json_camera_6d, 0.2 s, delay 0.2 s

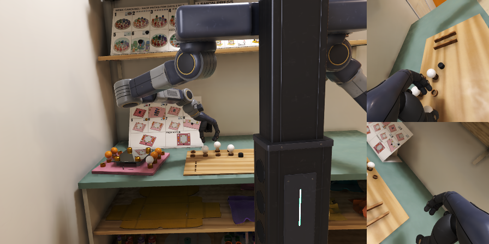R 542 -85 1271, 1 94 33, -34 -31 89, 50, tips 15 14 124, 24 79 126, 6 79 125, -10 41 66, -22 39 60. L 120 81 1333, 5 98 20, -90 13 -41, 42, tips 15 -19 124, 23 -75 125, 6 -75 125, -10 -40 66, -22 -39 59. Base. Camera 460, -6 -98 -20
{"right": {"position": [0.542, -0.085, 1.271], "rotation": [-0.941, 0.124, -0.314, -0.338, -0.308, 0.889], "gripper": 0.050, "thumb": [0.015, 0.014, 0.124], "index": [0.024, 0.079, 0.126], "middle": [0.006, 0.079, 0.125], "ring": [-0.010, 0.041, 0.066], "little": [-0.022, 0.039, 0.060]}, "left": {"position": [0.120, 0.081, 1.333], "rotation": [0.423, 0.156, -0.892, -0.904, 0.130, -0.406], "gripper": 0.042, "thumb": [0.015, -0.019, 0.124], "index": [0.023, -0.075, 0.125], "middle": [0.006, -0.075, 0.125], "ring": [-0.010, -0.040, 0.066], "little": [-0.022, -0.039, 0.059]}, "base": [0.000, 0.000, 0.000]}

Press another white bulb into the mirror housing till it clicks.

{"right": {"position": [0.542, -0.085, 1.271], "rotation": [-0.941, 0.122, -0.315, -0.338, -0.309, 0.889], "gripper": 0.050, "thumb": [0.015, 0.014, 0.124], "index": [0.024, 0.080, 0.126], "middle": [0.006, 0.079, 0.125], "ring": [-0.010, 0.041, 0.066], "little": [-0.022, 0.039, 0.060]}, "left": {"position": [0.206, 0.070, 1.360], "rotation": [0.508, 0.148, -0.849, -0.859, 0.153, -0.488], "gripper": 0.041, "thumb": [0.015, -0.018, 0.124], "index": [0.023, -0.075, 0.125], "middle": [0.006, -0.075, 0.125], "ring": [-0.010, -0.040, 0.065], "little": [-0.021, -0.039, 0.059]}, "base": [0.000, 0.000, 0.000]}
